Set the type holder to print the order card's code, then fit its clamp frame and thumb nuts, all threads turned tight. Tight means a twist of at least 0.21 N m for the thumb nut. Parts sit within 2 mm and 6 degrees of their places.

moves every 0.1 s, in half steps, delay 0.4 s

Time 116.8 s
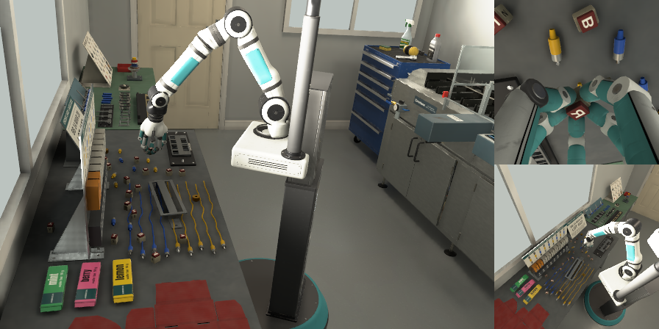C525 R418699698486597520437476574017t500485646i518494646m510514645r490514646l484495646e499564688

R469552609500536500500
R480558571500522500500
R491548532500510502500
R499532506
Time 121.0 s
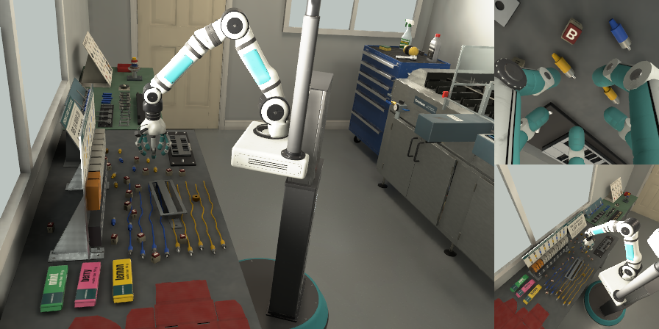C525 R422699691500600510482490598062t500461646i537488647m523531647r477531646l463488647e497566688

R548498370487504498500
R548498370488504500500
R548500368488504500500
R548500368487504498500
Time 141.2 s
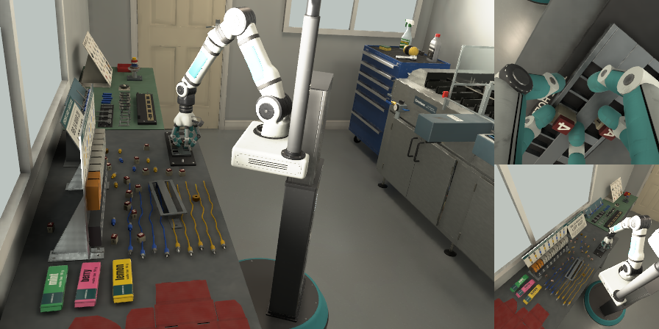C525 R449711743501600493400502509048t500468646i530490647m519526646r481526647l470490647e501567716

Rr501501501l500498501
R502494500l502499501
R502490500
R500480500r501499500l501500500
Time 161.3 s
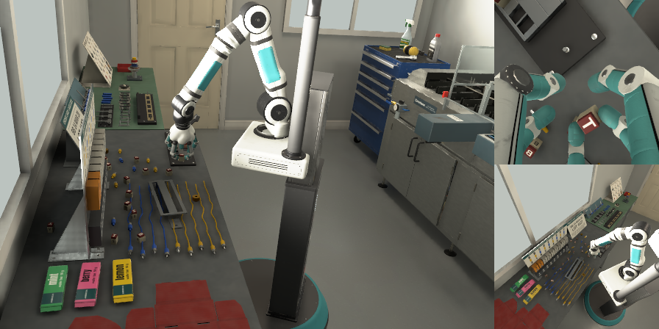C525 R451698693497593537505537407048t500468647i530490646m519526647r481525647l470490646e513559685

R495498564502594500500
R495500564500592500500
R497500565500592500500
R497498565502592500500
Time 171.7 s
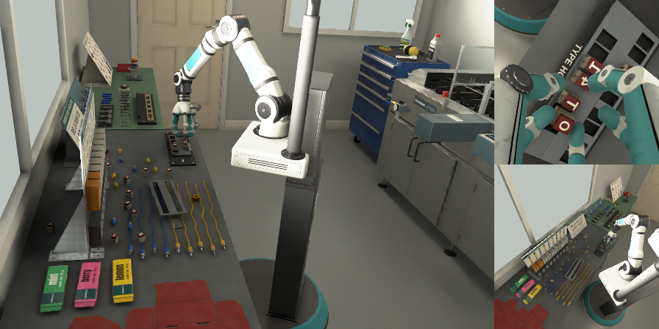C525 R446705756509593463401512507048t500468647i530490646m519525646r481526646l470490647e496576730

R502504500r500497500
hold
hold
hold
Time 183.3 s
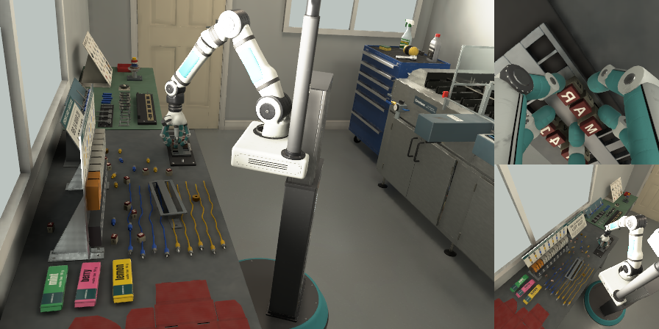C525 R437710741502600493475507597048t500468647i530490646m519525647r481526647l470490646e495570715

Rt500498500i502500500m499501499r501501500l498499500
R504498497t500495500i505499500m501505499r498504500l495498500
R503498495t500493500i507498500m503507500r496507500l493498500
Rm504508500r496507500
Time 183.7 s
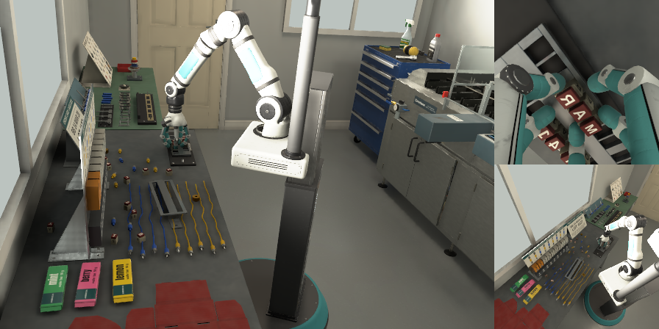C525 R437711740502600493475507597048t500468647i530490646m519526647r481526647l470490646e495570715

R502496498m503504501
R502494500m502501500r498501500
R502492500m501499500
R502488500
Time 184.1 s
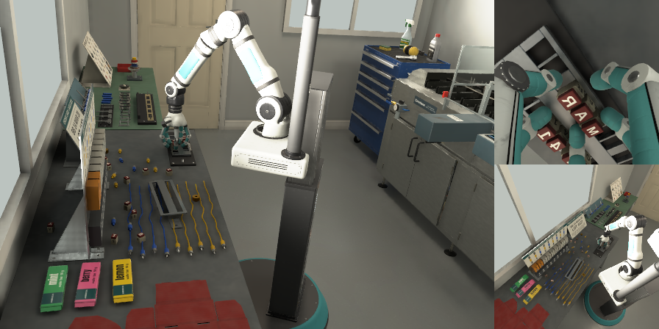C525 R437711740502600493475507597058t500463647i535489646m520530646r479530647l465489646e495570715

R500474498500496500500r500499500
R492460491500488500500
R468454469500466500500
R444458447500442500500
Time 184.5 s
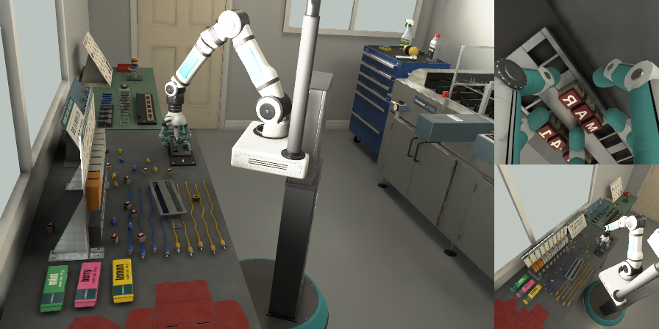C525 R437709740502600493475507597064t500461647i537488646m523532646r477533647l463488646e495570714

R427474430500424500500
R419492423500416500500
R417500419498414500500
R417498419498414500500
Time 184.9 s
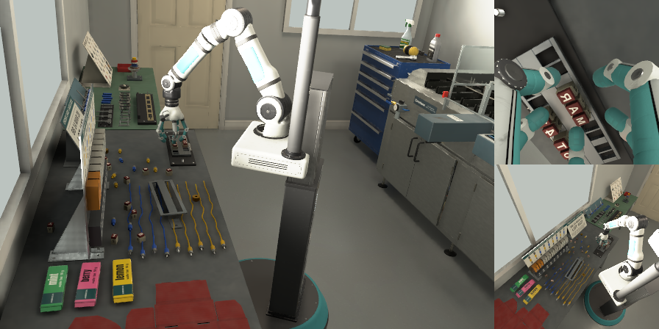C525 R432701735503600494458507591063t500461647i537488646m523532646r477532647l463488646e498567711

R419498421498414502500
R419498421498414502500
R417498421500414502500
R417502421500414500500
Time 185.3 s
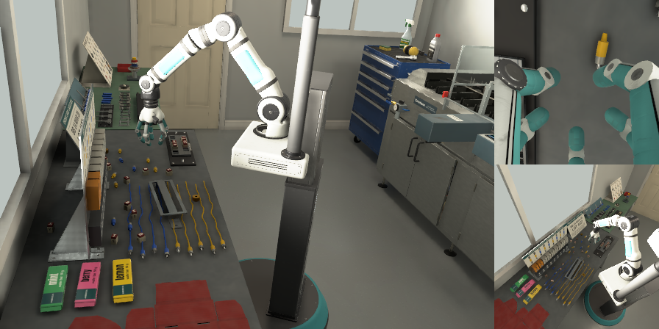C525 R417700721506600496417507556063t500461647i537488646m523532646r477532647l463488646e489572704

R419514423498416500500
R425526430498422502500
R446536449498442502500
R470538469500464502500
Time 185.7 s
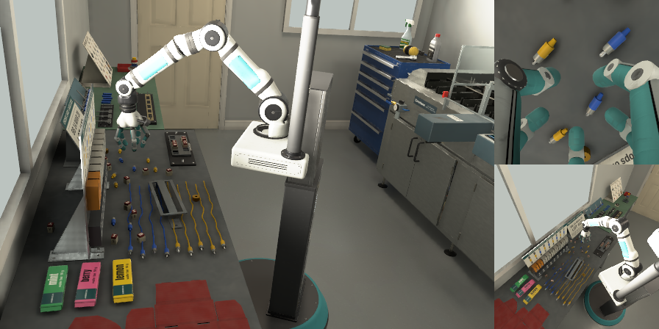C525 R396699701507600502401507486063t500461647i537488646m523532646r477532647l463488646e478580696

R490524488500484502500
hold
R503498504
hold
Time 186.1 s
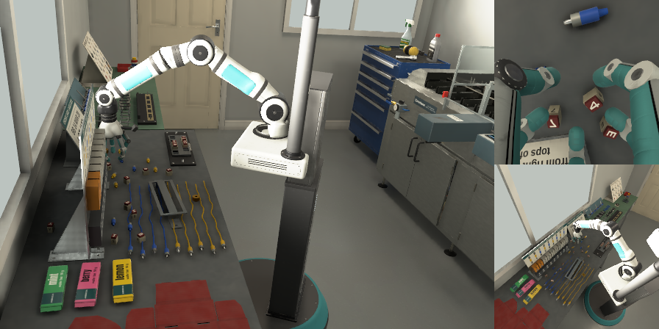C525 R381706688506600504421508440063t500461647i537488646m523532646r477532647l463488646e467592689

hold
hold
hold
R503496504
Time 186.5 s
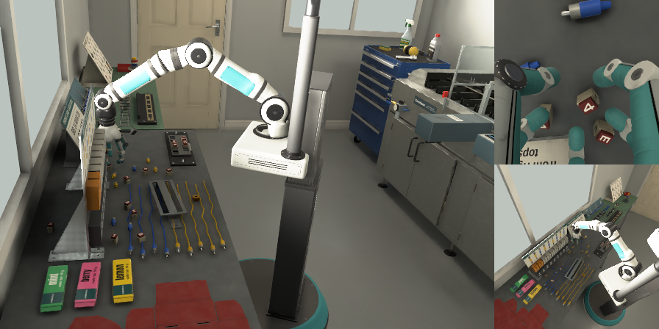C525 R380708687505600505423507436063t500461647i537488646m523532646r477532647l463488646e466595688

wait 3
R502478502
R504460501
R507456503
R511466502
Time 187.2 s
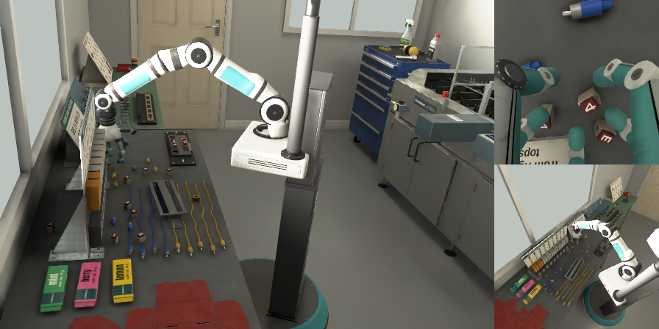C525 R380708687505600505423507437063t500461647i537488646m523532646r477532647l463488646e466595688

R511492502498498500500
R511520502
R509538505
R507538503
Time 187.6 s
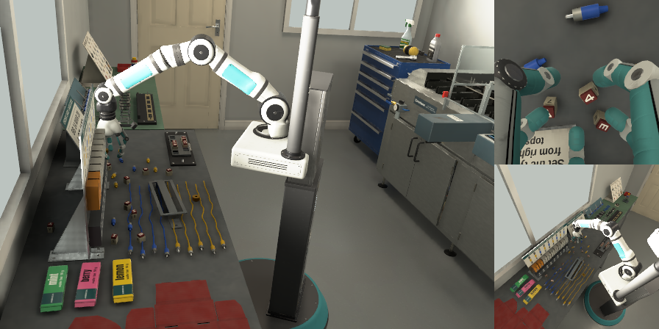C525 R381701687505600505423507437063t500461647i537488646m523532646r477532647l463488646e468591688

R504524501
hold
hold
hold
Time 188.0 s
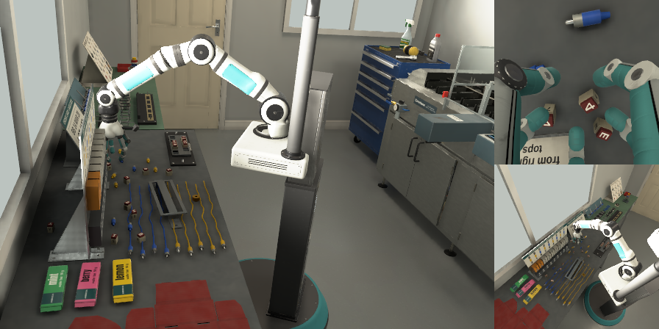C525 R382705687505600504424506436063t500461647i537488646m523532646r477532647l463488646e468591689

R502514502t500504500i497501500m498498500r502497500l503501500
R502528502t500505500i496501500m497496500r503496500l504501500
R502530502t500505500i496501500r503496500l504501500
R502520502502500500500t500504500i496501500m498496500r503496500l504501500
R502510502t500503500i496501500m498496500l504501500
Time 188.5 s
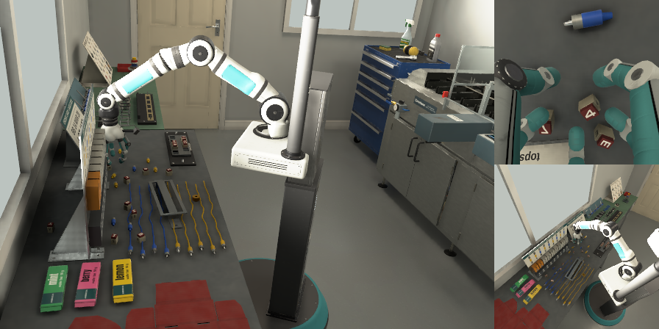C525 R383708687505600504424506436063t500461647i537488646m523532646r477532647l463488646e467593689

R502502502500500500500i499500500m499499500l501500500
R502498502i499500500
Rt500501500i499500500m499500500r501499500l501500500
Rt500500499m499499500
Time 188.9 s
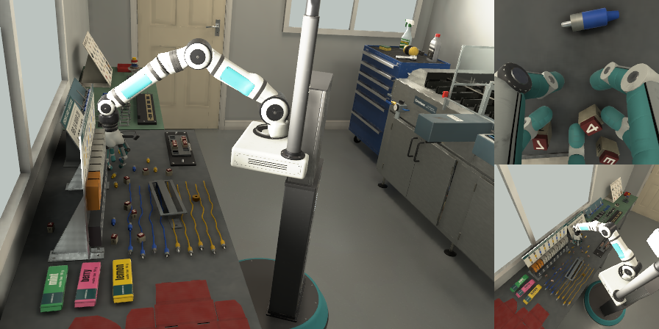C525 R383714687506600505424507436052t500467647i533489646m521528646r480527647l467489646e465596688

Rt500500499l502501500
Rt500499500
R502494502m499499500
R502478502t500500501
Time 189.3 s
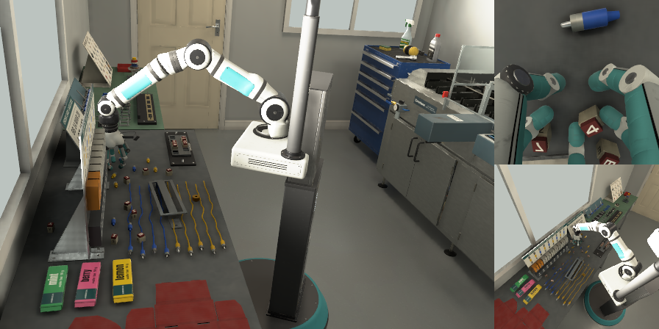C525 R383715687506600505424507436049t500469647i531490646m520527646r481526647l468489646e465596688

R507458507500498500500m498499500
R524434530500486500500m498499500
R541422560500474500500
R560442589498464500500
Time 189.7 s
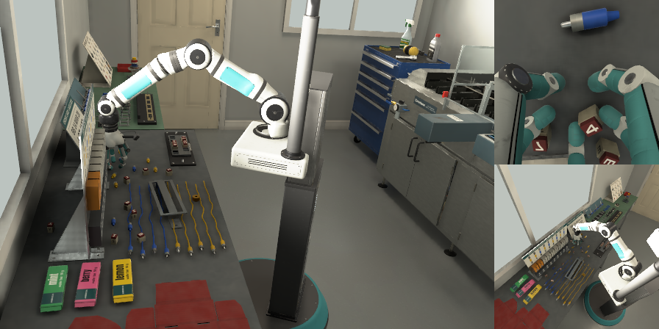C525 R383714687506600505424507436049t500468646i531490646m520526647r481526647l470490646e465596688

R574472607500456500500
R579490614500452500500r501500499
R580496616500450500500
R581498616502450498500
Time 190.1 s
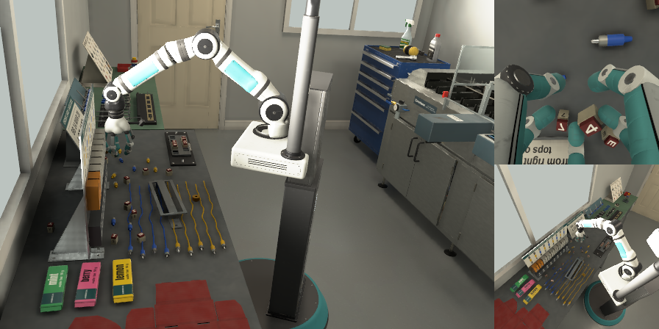C525 R389700696504600505433507426048t500468647i530490646m519526647r481526647l470490646e472586691

R581498616502450498500r502500500
R580498616500450500500
R580498616500450500500
R579500612502450500500
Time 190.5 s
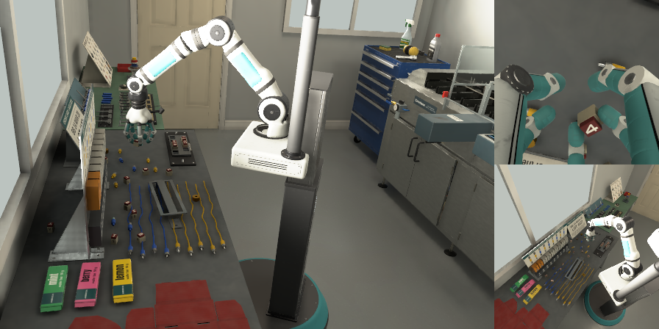C525 R406699721502600506463506407048t500468647i530490646m519526647r481526646l470490646e483575701

R573504605502454500500
R554514578502466500500
R533522547502478500500
R516516520m498500499
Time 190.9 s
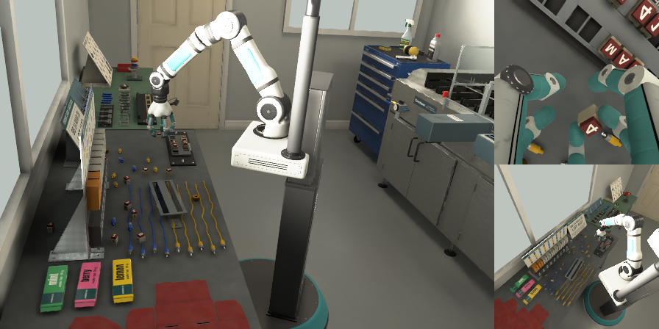C525 R423699746500600506500506400048t500468647i530490646m519526647r481526647l470490646e493570710

hold
R502498500
R502498500500500500500
Rm498500500
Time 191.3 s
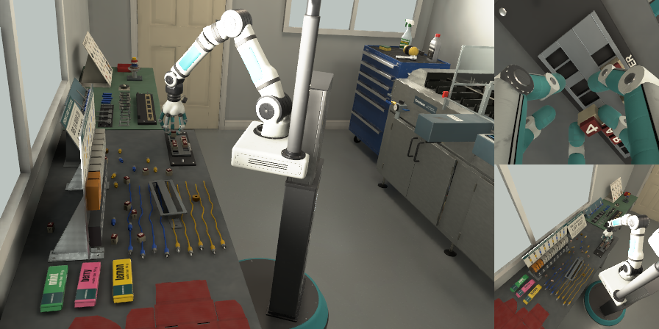C525 R433702760498600507522507403048t500468647i530490646m519526647r481526647l470490646e497569717

Rr502499499
hold
hold
R500498498
hold
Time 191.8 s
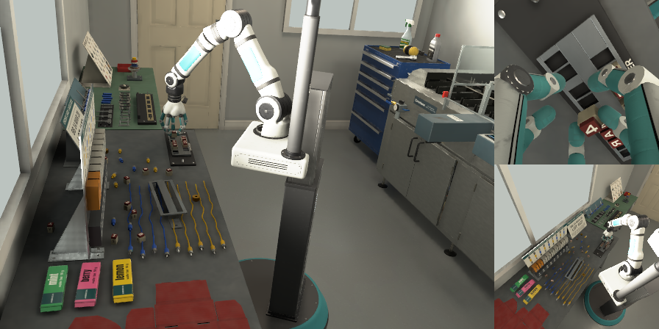C525 R433702760498600507522507403048t500468647i530490646m519526646r481526647l470490646e497570718

Rr502500500
R502500500
hold
hold
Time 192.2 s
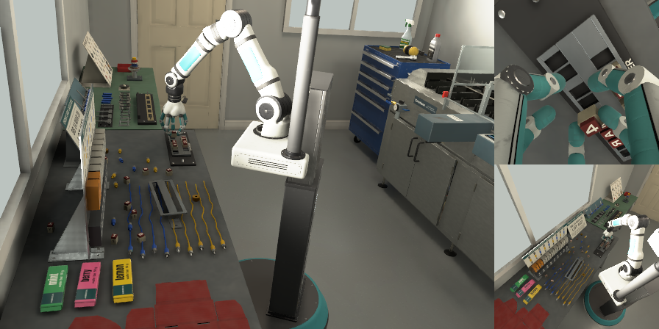C525 R433702760498600507522507403048t500468647i530490646m519526647r481525646l470490646e497570718

hold
R502506500
R502514500
R502518500
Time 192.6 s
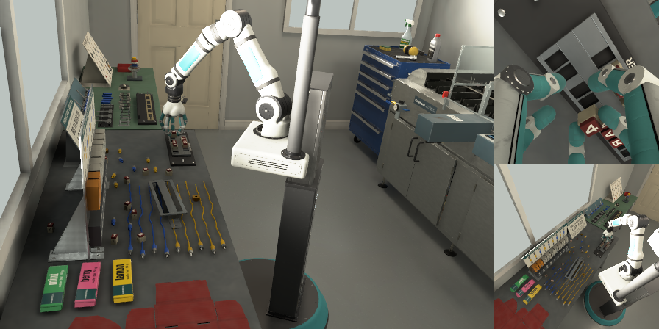C525 R433703760499600507522507403048t500468647i530490646m519526647r481526647l470490646e497570718

R502518500
R502518500m498499499
R502518500
R502514500
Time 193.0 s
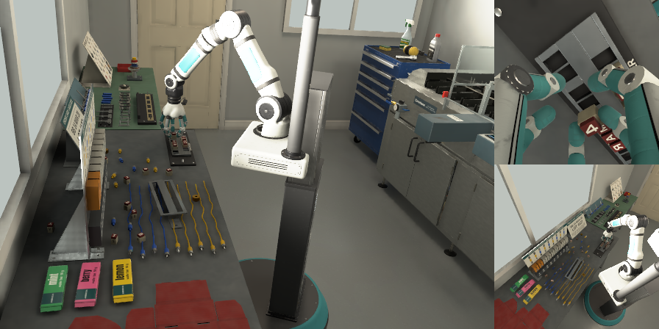C525 R433704760499600507522507403048t500468647i530490646m519526647r481526647l470490646e496571718

R502510502m498499500
R502506502
R502504500
Rr503500500
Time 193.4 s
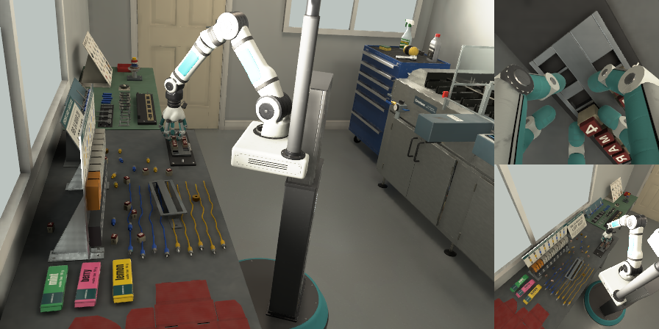C525 R433709760499600507522507403048t500468647i530490646m519525646r481526647l470490646e494572719

hold
hold
Rm498500499
R502498502t500497499i503499500m500503499r501503499l497499500
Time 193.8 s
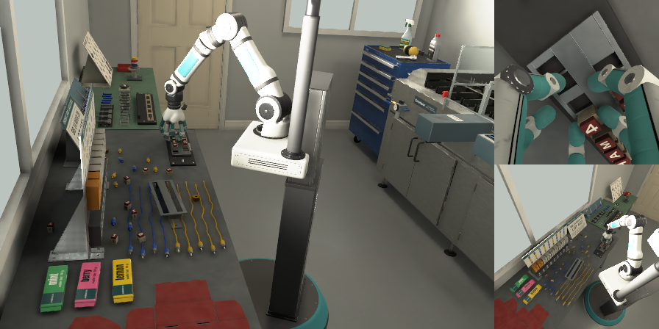C525 R433711760499600507522507403047t500468647i530490646m519525647r481526647l470490646e493573720

R501498504t500493499i506498500m503507499r498506499l494498500
R501498506i506498500m504508499r497508499l493498500
R501498506t500495500m504507500r496507500
R501496504m502502500r497503500
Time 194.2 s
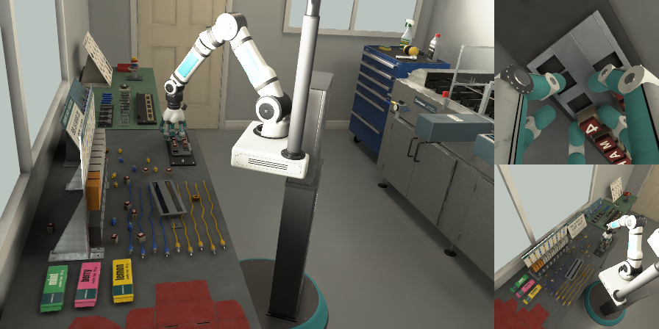C525 R433711760498600507522507403047t500468647i531490646m519525647r481526647l470490646e493573720

Ri501500500m501500501r498500501
R502494500
R502490500r500498500
R502480498m500499500r500499500
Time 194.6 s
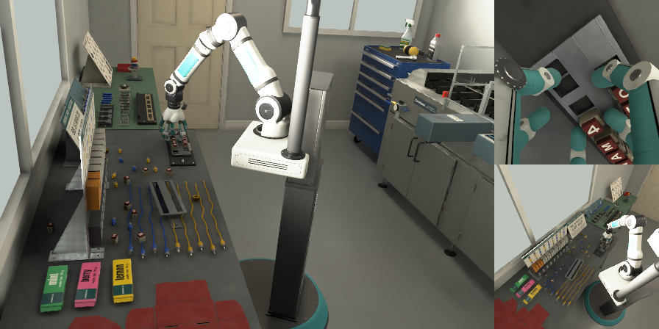C525 R432710761498600507522507403063t500461646i536488646m523533646r478533646l464488646e493573720

R503466491500502500500
R502456465500508500500
R499454425500518500500
R497466391500528500500
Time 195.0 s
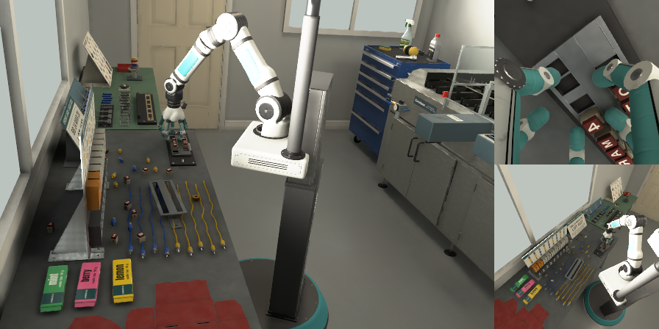C525 R432709761498600507522507403063t500461646i537488646m523533647r477532647l463488646e494573720

R498484372500532500500
R497496367500534500500
R496498365498534500500
R498498364498534500500
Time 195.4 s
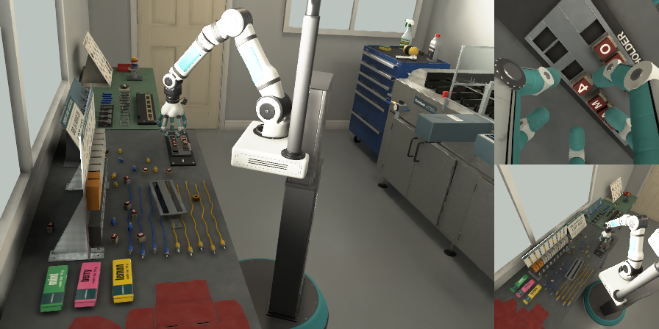C525 R432701753499600507516507401063t500461646i537488646m523532647r477532647l463488646e498568714

R498500364498534500500
R496500365498534500500
R497500367498534498500
R499498366498534498500
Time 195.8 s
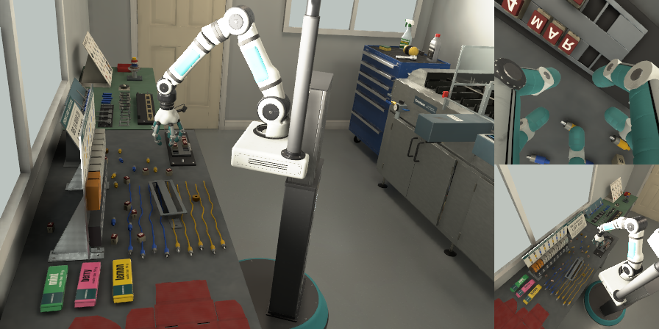C525 R431699721501600508488508401063t500461646i537488646m523532647r477532647l463488646e500564702

R498498364498534500500
R496498365498534500500
R496500365498534500500
R496500365496536501500
